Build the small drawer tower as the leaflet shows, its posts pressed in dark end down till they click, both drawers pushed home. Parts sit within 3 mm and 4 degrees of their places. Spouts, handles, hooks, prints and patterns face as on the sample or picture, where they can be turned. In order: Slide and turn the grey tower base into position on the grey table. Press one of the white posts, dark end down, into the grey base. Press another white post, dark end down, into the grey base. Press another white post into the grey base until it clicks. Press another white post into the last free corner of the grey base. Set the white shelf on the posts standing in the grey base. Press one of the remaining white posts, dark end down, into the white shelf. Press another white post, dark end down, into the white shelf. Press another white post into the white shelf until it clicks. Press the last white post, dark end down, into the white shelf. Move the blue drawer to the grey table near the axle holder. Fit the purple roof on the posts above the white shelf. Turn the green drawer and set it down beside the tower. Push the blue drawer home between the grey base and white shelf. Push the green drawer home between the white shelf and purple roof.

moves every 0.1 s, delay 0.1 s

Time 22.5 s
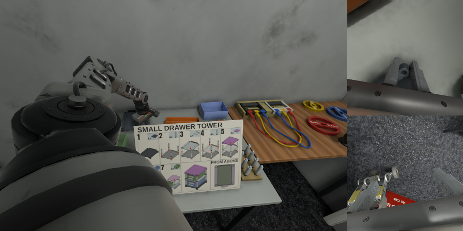C540 R626565182500600500556500417110e579509128 L459650391500600500438500422019e443545341 E556540

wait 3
L500495500
L500490500
L500487500
L500487500
L500491500
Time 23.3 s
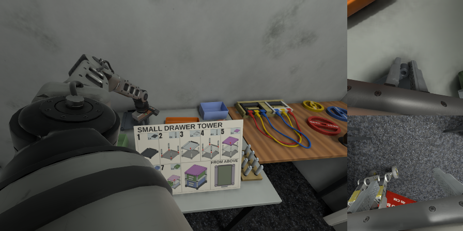C540 R626565182500600500556500417110e579509128 L459646391501600500438500422019e441543340 E556540

hold
hold
hold
L500500497500502500500
L499500494500505500500
L498500488500509500500
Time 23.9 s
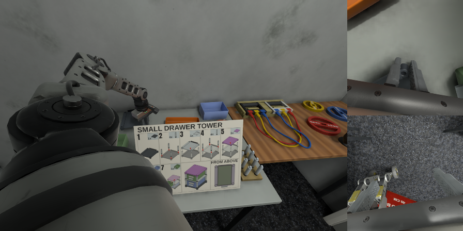C540 R626565182500600500556500417110e579509128 L459644390500600500437500422018e439542340 E556540

L498500483500512500500
L497499479500515500500
L496500478499517500500
L494500480499518500500
L492501483499519500500
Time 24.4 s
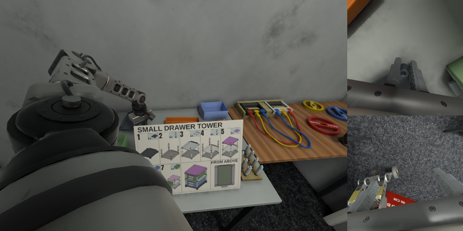C540 R626565182500600500556500417110e579509128 L457644382500600500421500439018e432539336 E556540

L491501487500519500500
L491501489500519500500
L491501491499520500500
L490501493499520500500
L490502493500520500500
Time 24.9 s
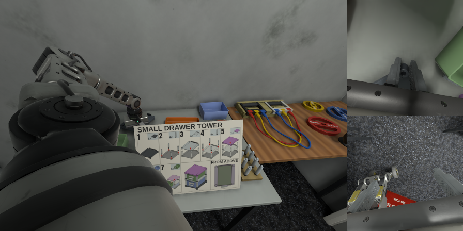C540 R626565182500600500556500417110e579509128 L453645375500600500404500471018e427537333 E556540

L490502493500519500500e493499495
Re501502500 L491501494499517500500e493501495
L492502495499515500500
L495504497500512500500
L495508497500508500500
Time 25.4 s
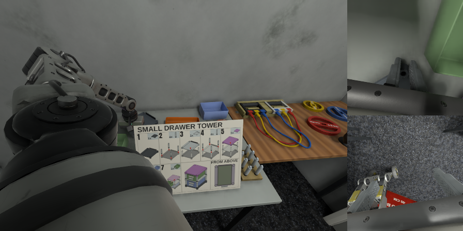C540 R626565182500600500556500417110e579509128 L448646372500600499400500504018e424536331 E556540

L498509498500504500500
L499509499
hold
L500502500
hold
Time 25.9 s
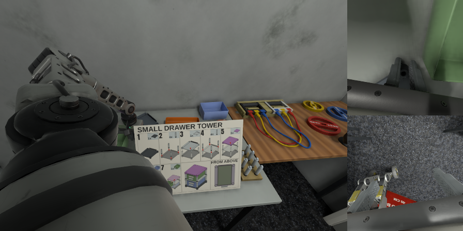C540 R626565182500600500556500417110e579510127 L447650371500600500401500512017e426537332 E556540

hold
L500500500500500500519
hold
hold
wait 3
L500494500499499500500
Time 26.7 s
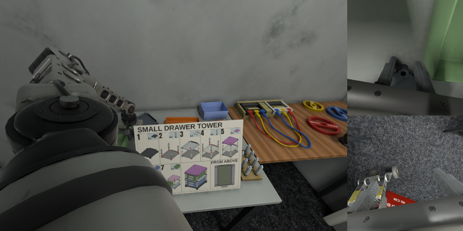C540 R626565182500600500556500417110e579510127 L447650371500600500401500512036e426537332 E556540

L502487500499498500490
L507480501498497499500
L515476502498496499500
L530474505497495499500
L544473507496494500500
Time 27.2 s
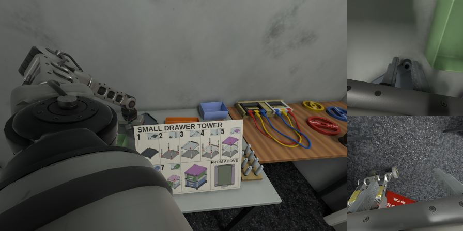C540 R626565182500600500556500417110e579510128 L450642371501600497400501507026e423535330 E556540

L554471509496493499500
L558469510496492499500
L559468510495492499500
L560468510495492499500
L560470508495492499500
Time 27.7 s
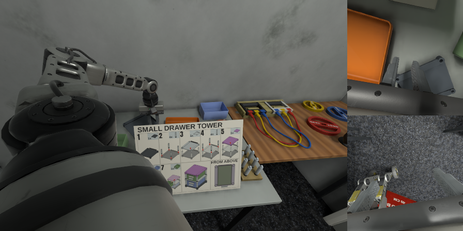C540 R626565182500600500556500417110e579510128 L478626376503599490400503494026e432537336 E556540

L561472506495491499500
L563476502495491499500
L565481496495491499500
L566489488495490498500e544500511
L565496482495490498500
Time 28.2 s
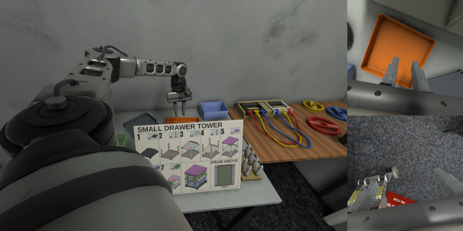C540 R626565182500600500556500417110e579509127 L511612378507598482403503478026e453539345 E556540

L563504476495491499500
L560510471495491499500
L558515467495491498500
L557517466496491498500
L556519465496491499500e541511492
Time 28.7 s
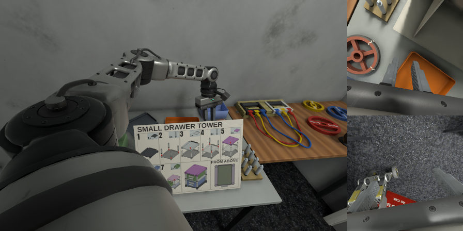C540 R626565182500600500556500417110e579509128 L544614365513596474408502461026e475542347 E556540

L554518466495491499500e542511489
L548516470496492498500e537511488
L540514475497494499500
L528508483498496499500
L517505489498497499500
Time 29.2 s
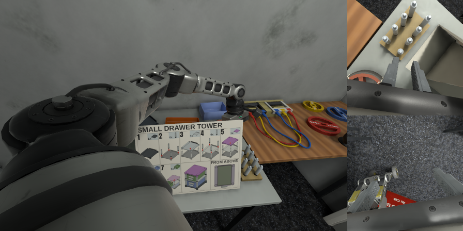C540 R626565182500600500556500417110e579510127 L571624348519593469415500447026e497549341 E556540

L507502496
hold
hold
L499506501501500500500
L499513501
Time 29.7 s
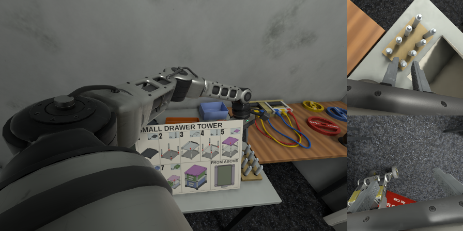C540 R626565182500600500556500417110e579510127 L576625345521593468416500445026e500551339 E556540

L499522500
L500527501
L500525501
L500517500
L500508500
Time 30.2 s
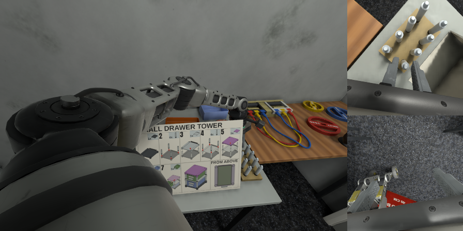C540 R626565182500600500556500417110e579510127 L575636346520593469417500445026e503557336 E556540

hold
hold
L500499500500500500474
hold
hold
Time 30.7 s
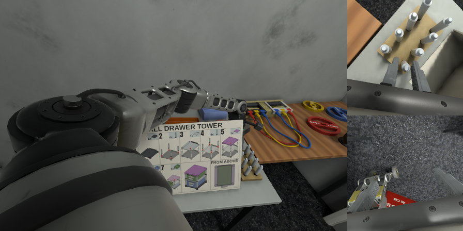C540 R626565182500600500556500417110e579510127 L575638346520593469416500445014e504558335 E556540

hold
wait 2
L500494500
L499487501
L493480503500498500500
L485475507500496500500e474480516
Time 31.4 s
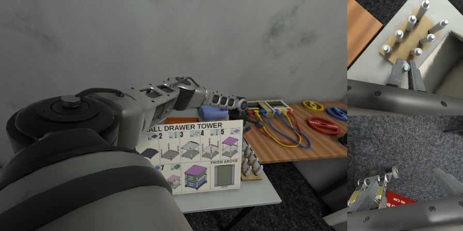C540 R626565182500600500556500417110e579510127 L575634346521593469417500445013e503557337 E556540

L472470513500493500500e460476520
L461468518500490500500e450476520
L452469522499487500500e442477516
L447472524499486500500
L444477525499487500500
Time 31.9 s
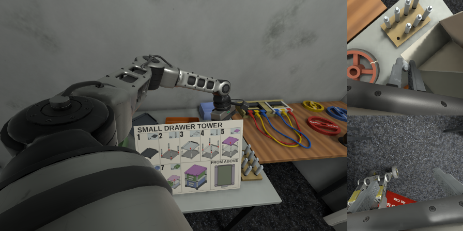C540 R626565182500600500556500417110e579510127 L556618355526593474428501431013e480545346 E556540

L442482526500487500500
L441489527500487500500
L440495528500487500500
L440501528499487501500
L440506528499486501500
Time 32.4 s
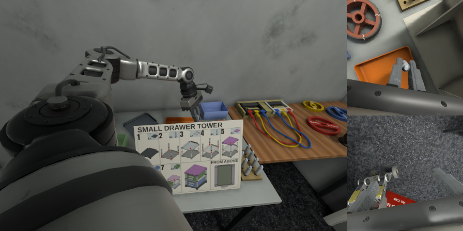C540 R626565182500600500556500417110e579510127 L524611369533593481447501415013e450539344 E556540

L441512527500486500500
L441518527500487500500
L444524526500487501500
L447528525501487501500
L455529521501488500500
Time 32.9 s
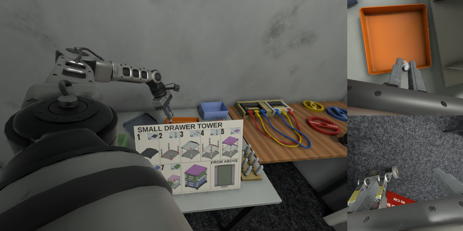C540 R626565182500600500556500417110e579510127 L493620383536593489470500405013e435538338 E556540

L464526517500490500500
L476520512500493500500
L486512507
L494506503500499500500
hold
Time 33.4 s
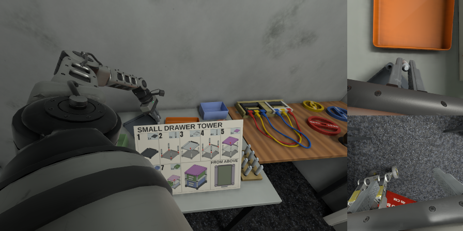C540 R626565182500600500556500417110e579510127 L479631390537593494483500402013e435539338 E556540

hold
hold
L498500506
L495501513500500501500
L493503519
L493504521e521508508
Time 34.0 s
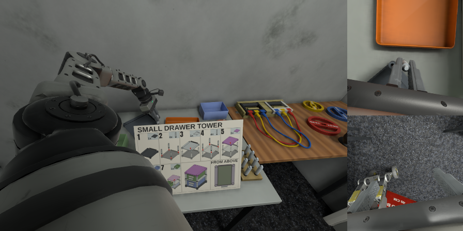C540 R626565182500600500556500417110e579510128 L478631392537593494483500401013e437541339 E556540

L495506514
L498508507
L499511501
L500510501
L500510500
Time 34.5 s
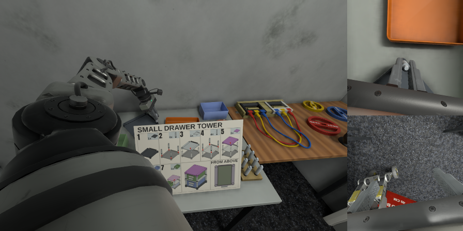C540 R626565182500600500556500417110e579510128 L475635398536593494483500401013e445545342 E556540

L500511500
L500514499
L500518499500500501500
L500518499
hold
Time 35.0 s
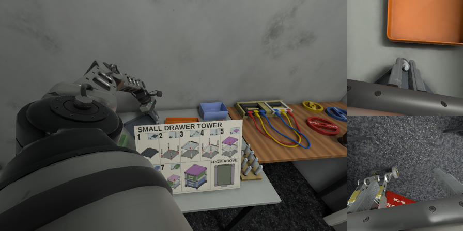C540 R626566182500600501556501417110e579510129 L475637400538593494484500401013e447548343 E556540

hold
L501518500
L501519500
hold
hold
L500515499e498506498
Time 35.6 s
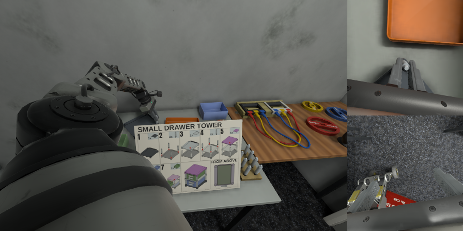C540 R626566182500600501556501417110e579510129 L475637400538592494484500401013e448549344 E556540

L500510499e494504498
L500505499
L500501500
L500500500
L500500500500500500513
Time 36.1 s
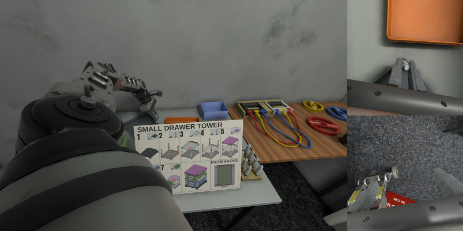C540 R626565182500600500556500417110e579510127 L475637398537593494483500401013e445548341 E556540

hold
hold
hold
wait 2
L501493499500503500500
L501485499500507500500
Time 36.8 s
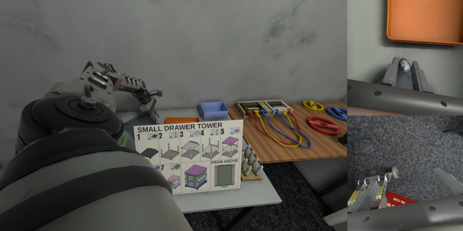C540 R626565182500600500556500417110e579510127 L475637398537593494483500401026e445548341 E556540

L503475499500512500500
L508468499500517501500
L522464500500522500500
L537463500500525500500
L548462499499529500500
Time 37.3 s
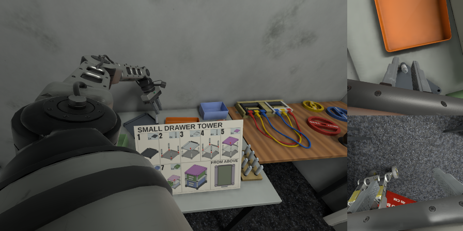C540 R626565182500600500556500417110e579510128 L482621398533593483455500411026e445543342 E556540

L553460497499533500500
L556462493500536500500
L557466487500537500500
L558472480500538500500
L558478474500539501500
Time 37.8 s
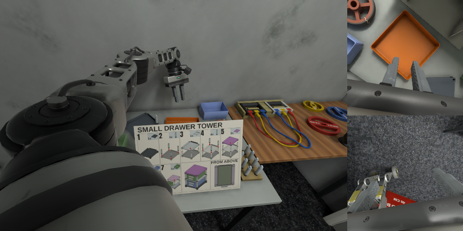C540 R626565182500600500556500417110e579510127 L511601394517593467410500456026e470541347 E556540

L557486468500540501500e553491492
L556492463499541500500
L553497460499541500500
L552501459499540500500
L550504458500540500500
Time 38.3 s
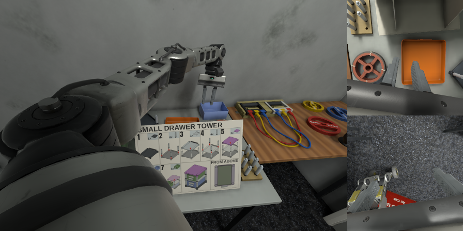C540 R626565182500600500556500417110e579509128 L541596376488593464404499529026e498538342 E556540

L548507456500540500500
L543512455500540500500
L538518453499540500500e529503477
L532525452499541500500
L527530451500541500500
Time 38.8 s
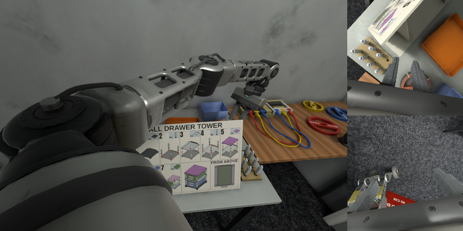C540 R626566182500600500556500417110e579510127 L564602352467592481450499587026e518540330 E556540

L521536450500540499500
L516539451499539499500
L512537456499534500500
L509532463500528500500e510511486
L506522474500520500500e509506489
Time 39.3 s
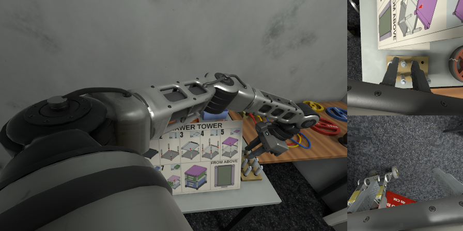C540 R626566182500600500556500417110e579510127 L574621327462592507517500598026e525547322 E556540

L504513484500512500500
L502506493
L500502498499501500500
L500500500
hold
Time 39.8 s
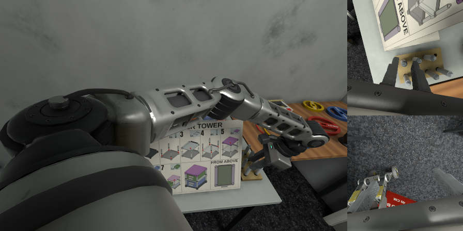C540 R626565182500600500556500417110e579510127 L575626320464592512533500594026e528549318 E556540

L500501500
L500505500
L501511501501500499500
L501520501
L500526500500500499500
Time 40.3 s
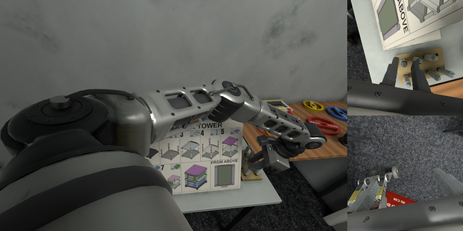C540 R626565182500600500556500417110e579510127 L576629321465593513533500594026e528550318 E556540

L500523500
L500515501
L501507500
hold
L500500500
